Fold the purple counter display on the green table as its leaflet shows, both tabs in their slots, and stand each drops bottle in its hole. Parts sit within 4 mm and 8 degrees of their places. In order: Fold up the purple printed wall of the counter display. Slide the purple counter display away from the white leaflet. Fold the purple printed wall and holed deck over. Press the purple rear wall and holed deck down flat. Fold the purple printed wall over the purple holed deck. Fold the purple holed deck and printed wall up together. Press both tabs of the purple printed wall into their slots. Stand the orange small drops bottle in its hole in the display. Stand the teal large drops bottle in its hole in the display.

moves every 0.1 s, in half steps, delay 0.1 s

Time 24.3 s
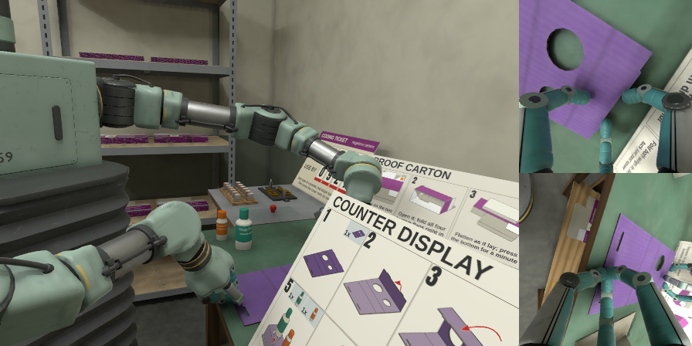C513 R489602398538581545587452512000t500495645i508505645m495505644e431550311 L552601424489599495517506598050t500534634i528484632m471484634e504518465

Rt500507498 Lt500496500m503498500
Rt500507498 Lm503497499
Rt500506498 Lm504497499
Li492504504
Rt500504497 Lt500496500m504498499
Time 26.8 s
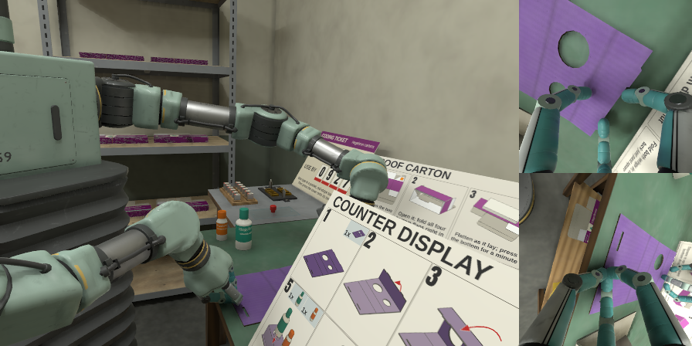C513 R489602398538581545587452512000t500496646i508506646m495506645e431550311 L552600424481598493515510598049t500534636i527484646m474482633e505519462

Rt500500498m505494496 L498498498497476508500
Rt500500497m505494496 L498498498497474504500
Rt500501496 L497496495500478502500
Rt500503496 L495496495500484502500
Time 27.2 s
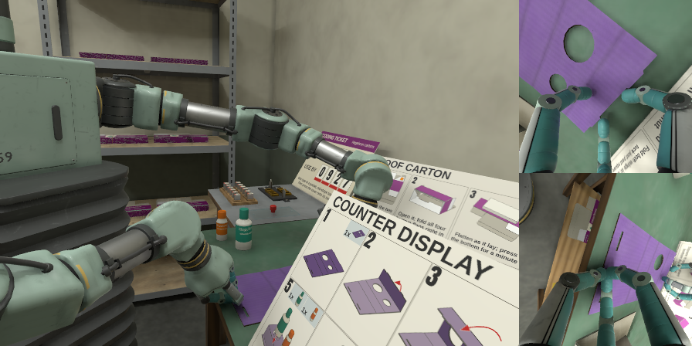C513 R489602398538581545587452512000t500494645i508504645m495505645e431550311 L553600424479597488502512599048t500533635i527484646m474482633e505520460

Rt500505497m504496497
Rt500508499m508493495
Rt500511499m511489492
Rt500514497m508492494
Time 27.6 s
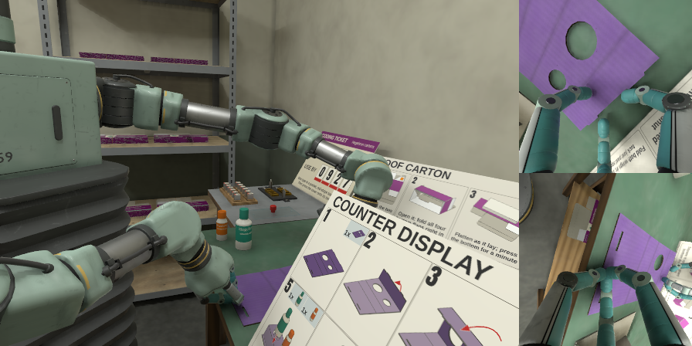C513 R489602398538581545587452512000t500494644i508504645m495505644e431550311 L554600424479597487497512599048t500533635i527484646m474482633e505521460

Rt500514497m505494496 Lm506507504
Rt500506498m505495496
Rt500503497m505494496 Lm506506504
Rt500501494m505493496 Lm501501504
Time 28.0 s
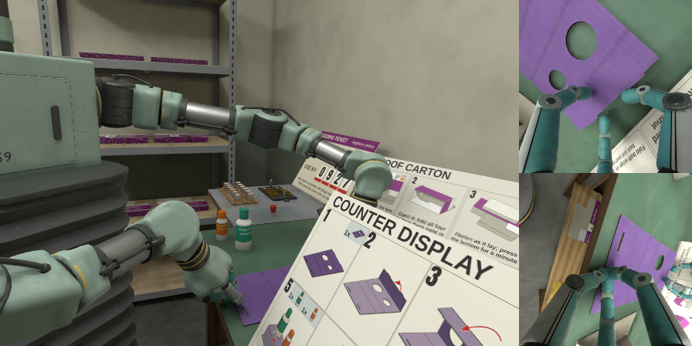C513 R488602398538581545587452512000t500497646i508506646m494507645e431550310 L554600424479597488497512599044t500533635i527484646m478487637e505521460

Rt500499493 Lm498499505
Rt500500493 Lm496498505
Rt500503495m507493496 Lm495497505
Rt500506499m509491494 Lm495497505
